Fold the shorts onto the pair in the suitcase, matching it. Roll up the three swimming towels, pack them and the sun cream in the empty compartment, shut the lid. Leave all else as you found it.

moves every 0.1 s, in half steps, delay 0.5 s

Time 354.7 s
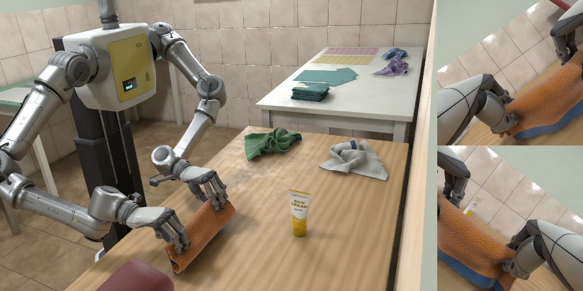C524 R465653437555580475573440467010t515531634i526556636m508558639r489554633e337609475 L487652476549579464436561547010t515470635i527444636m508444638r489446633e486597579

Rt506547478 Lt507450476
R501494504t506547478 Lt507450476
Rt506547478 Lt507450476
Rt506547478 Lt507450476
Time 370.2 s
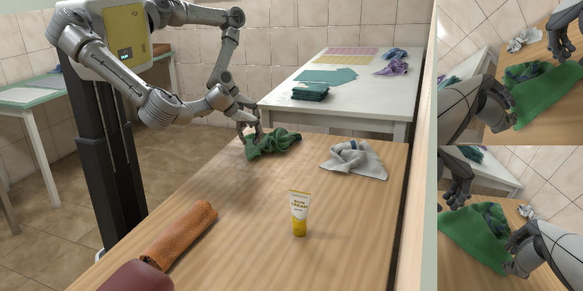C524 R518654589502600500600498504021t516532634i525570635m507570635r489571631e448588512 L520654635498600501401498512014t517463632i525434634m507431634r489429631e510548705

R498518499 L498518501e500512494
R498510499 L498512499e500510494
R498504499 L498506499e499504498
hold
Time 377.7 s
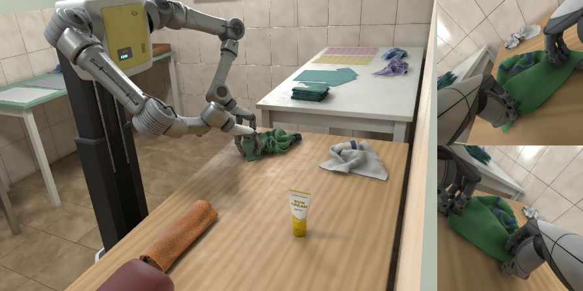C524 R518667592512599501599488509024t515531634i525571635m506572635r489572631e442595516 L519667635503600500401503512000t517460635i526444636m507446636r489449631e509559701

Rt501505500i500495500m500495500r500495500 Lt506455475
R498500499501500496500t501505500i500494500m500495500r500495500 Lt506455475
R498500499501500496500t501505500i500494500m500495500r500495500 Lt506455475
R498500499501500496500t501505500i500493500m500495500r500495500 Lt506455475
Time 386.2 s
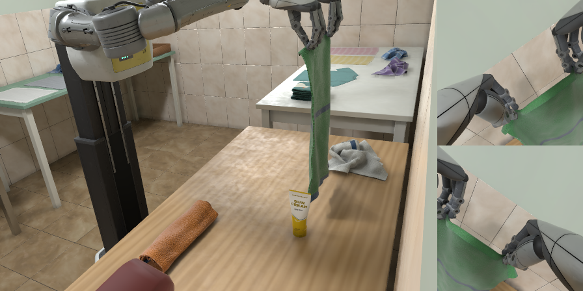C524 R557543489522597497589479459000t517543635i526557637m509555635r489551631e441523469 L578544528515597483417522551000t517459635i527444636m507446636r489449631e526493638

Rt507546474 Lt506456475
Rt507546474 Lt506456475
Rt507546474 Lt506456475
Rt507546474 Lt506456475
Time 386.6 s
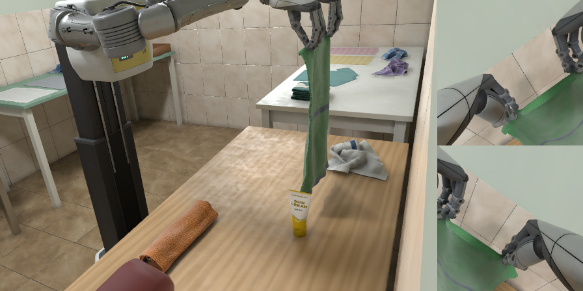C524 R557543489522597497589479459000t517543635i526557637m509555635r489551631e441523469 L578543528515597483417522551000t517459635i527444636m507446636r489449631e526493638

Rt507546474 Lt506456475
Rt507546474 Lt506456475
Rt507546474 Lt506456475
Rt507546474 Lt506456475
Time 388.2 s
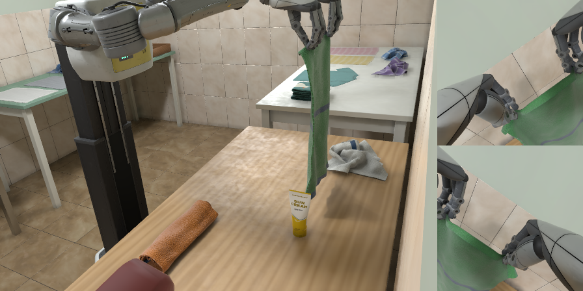C524 R557543489522597497589479459000t517543635i526557637m509555635r489551631e441523469 L578543528515597483417522551000t517459635i527444636m507446636r489449631e526493638

Rt507546474 Lt506456475
Rt507546474 Lt506456475
Rt507546474 Lt506456475
Rt507546474 Lt506456475
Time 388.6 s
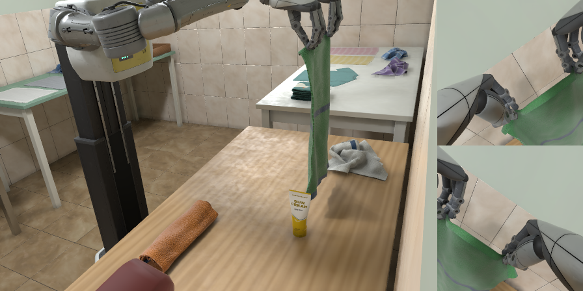C524 R557543489522597497589479459000t517543635i526557637m509555635r489551631e441523469 L578543528515597483417522551000t517459635i527444636m507446636r489449631e526493638

Rt507546474 Lt506456475
R500498500t507546474 L500498500t506456475
R507498494t507546474 L508498493t506456475
R517498487499500496500t507546474 L517500487499500498500t506456475
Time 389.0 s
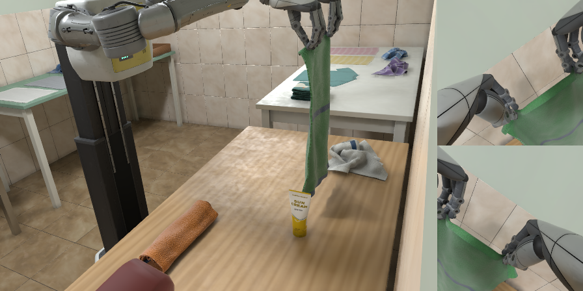C524 R557543489522597497589479459000t517543635i526557637m509555635r489551631e441523469 L578543528515597483417522551000t517459635i527444636m507446636r489449631e526493638

R527502478498500494500t507546474 L527502479496500495500t506456475
R534506473498500494500t507546474 L534504473496500493500t506456475
R538512474498500492500t507546474 L538510472496498493500t506456475
R538520474496500493500t507546474e523510520 L538520474496498493500t506456475
R530536481t507546474 L530536483t506456475
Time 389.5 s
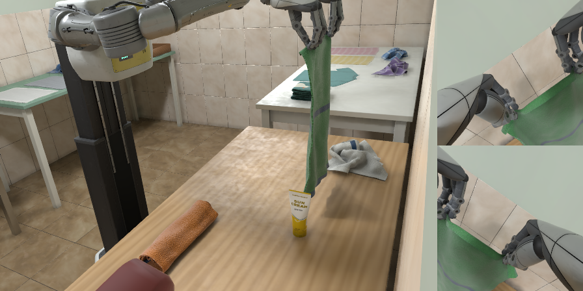C524 R557543489522597497589479459000t517543635i526557637m509555635r489551631e442523470 L578543528515597483417522551000t517459635i527444636m507446636r489449631e526494636

R516548491t507546474 L515550494498500499500t506456475
R488554508t507546474 L488554508t506456476e506532498
R463550521500502500500t507546474 L464550521501500502500t506456476e508524519
R452546527502500501500t507546474 L454546526t506456475e509524524
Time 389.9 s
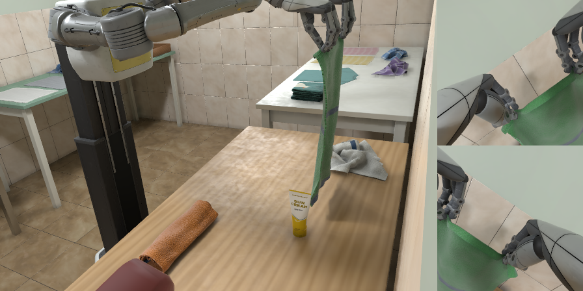C524 R565545483526596496588474459000t517543635i526557637m509555635r489551631e445525472 L587545521518596481417526550000t517459635i527444636m507446636r489449631e526498630

R453546524503500503500t507546474 L454546526501502502500t506456475
R457550523501500504500t507546474 L455550526503502503500t506456475
R459550523501500504500t507546474 L459550523t506456475
R459548523t507546474 L459548523501500504500t506456475
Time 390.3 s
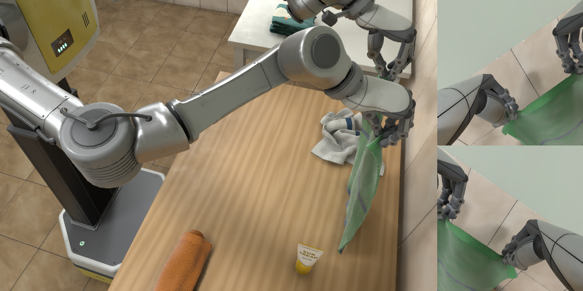C552 R572633359528596499593473474000t517543635i526557637m509555635r489551631e451608333 L586634401523596483411527536000t517459635i527444636m507446636r489449631e506583497

R454546516501500504500t507546474e480524486 L452546516501500506500t506456475e502520516
R452544518501500504500t507546474 L452544518t506456475e502518512
R450544516502500504500t507546474 L450544518502500504500t506456475
R450544516502498504500t507546474 L452546518t506456475
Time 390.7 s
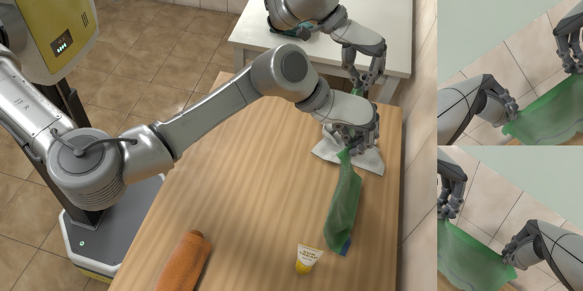C552 R562643362527596500593474474000t517543635i526557637m509555635r489551631e446616327 L577643404522596484411526536000t517459635i527444636m507446636r489449631e507587504

R452546516501498506500t507546474 L452546516501502504500t506456475
R454546518t507546474 L452546518502502504500t506456475
R452544518501500504500t507546474 L452546518502500504500t506456475
R450544516t507546474 L452544518501500504500t506456475e499526510
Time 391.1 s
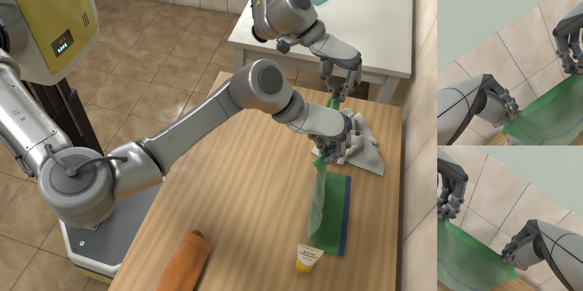C552 R551655366524597500594477473000t517543635i526557637m509555635r489551631e440622323 L566655408519597484410523536000t517459635i527444636m507446636r489449631e508592510

R450544516501500504500t507546474e481524494 L450544518501500504500t506456475e499522508
R452544516t507546474e483520496 L452544516502500504500t506456475
R452544516502500504500t507546474 L452546516502502504500t506456475
R452546516503500506500t507546474 L452546518502502504500t506456475
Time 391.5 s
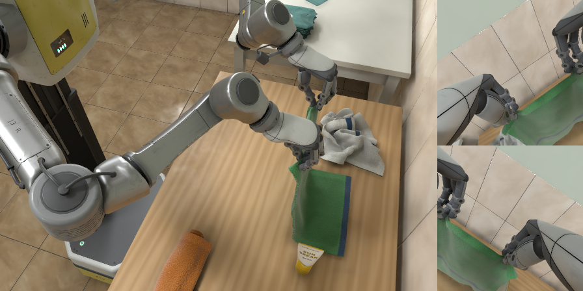C552 R541666370522598501594479474000t517543635i526557637m509555635r489551631e435629321 L555666412516598486410521537000t517459635i527444636m507446636r489449631e508598514

R452546518t507546474 L452546518502500504500t506456475
R452544518501500504500t507546474 L452544518501500504500t506456475
R452544516501500504500t507546474 L450544516501500504500t506456475e497530504
R452546518501500504500t507546474 L452546518502500504500t506456475
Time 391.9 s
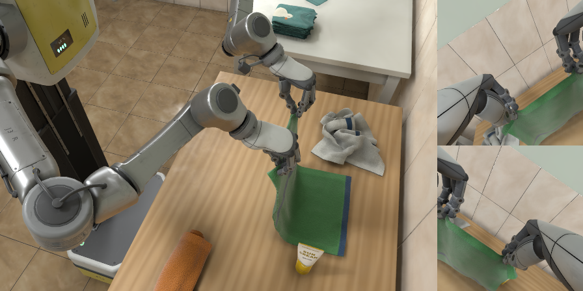C552 R530676373520598502595481474000t517543635i526557637m509555635r489551631e430634319 L545676415514598487409518537000t517459635i527444636m507446636r489449631e508603517

R452548516501500504500t507546474 L452548516502502504500t506456475
R452546516501498506500t507546474 L454546516502502504500t506456475
R454546516501498506500t507546474e482522500 L454546518503500506500t506456475e494532503
R454546516501500504500t507546474e482522502 L454546518503500506500t506456475e494532501
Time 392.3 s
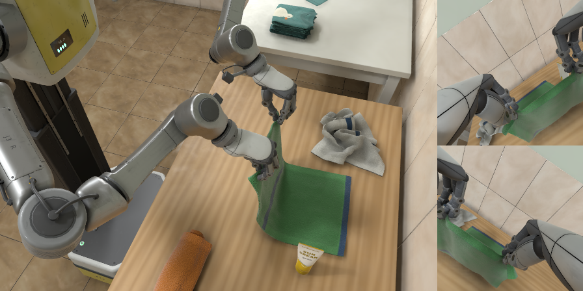C552 R520686377517599503595485474000t517543635i526557637m509555635r489551631e424642318 L535686419511599487409515538000t517459635i527444636m507446637r489449631e507611520

R454546516502500504500t507546474 L454546516t506456475e492536503
R454548516503500506500t507546474 L454548516501500504500t506456475e492536501
R454548516501500506500t507546474 L454548518503500506500t506456475
R454546516501500504500t507546474 L454546518t506456475
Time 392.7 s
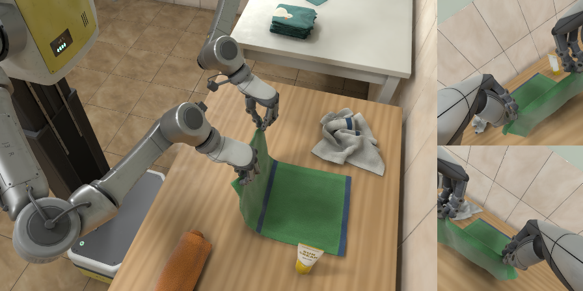C552 R509697380514599504596488474000t517543635i526557637m509555635r489551631e418648318 L524697422509599489409512538000t517459635i527444636m507446637r489449631e506618521

R452546518501500504500t507546474 L454546518502502504500t506456475
R452544516501500506500t507546474 L452546516503502506500t506456475e488536502
R452544516t507546474 L452544516t506456475e488534500
R452544516502500504500t507546474 L452544518501500504500t506456475e486536502
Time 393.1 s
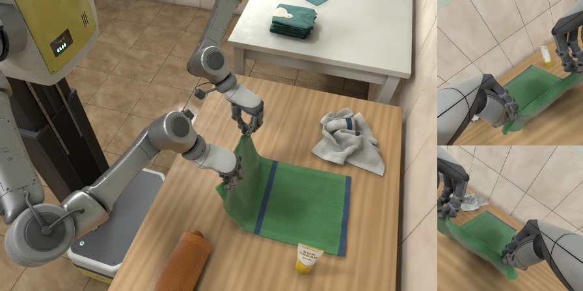C552 R499708384510599505596491474000t517543635i526557637m509555635r489551631e413654319 L514708426505599490408509538000t517459635i527444636m507446637r489449631e504626522

R450544516503500506500t507546474 L452544518501500504500t506456475e484538502
R450542518501498506500t507546474 L450542518502500504500t506456475e484536502
R450542518501498506500t507546474 L450542518503500506500t506456475e484534500
R450540516503500510500t507546474 L450540518503502512500t506456475e488526500
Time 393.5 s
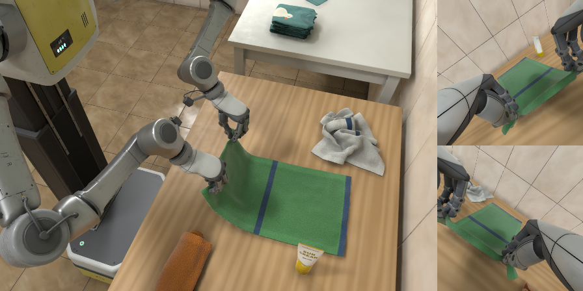C552 R489718387507600505596495474000t517543635i526557637m509555635r489551631e407661320 L504718429502600492408505539000t517459635i527444636m507446637r489449631e501635522

R452538516504500514500t507546474 L452538518506502515500t506456475e490520499
R457532513504498516500t507546474 L456532516506502513500t506456475e492516497
R463526513504498514500t507546474 L463524513505500511500t506456475
R473518509503500510500t507546474 L473516509505500509500t506456475
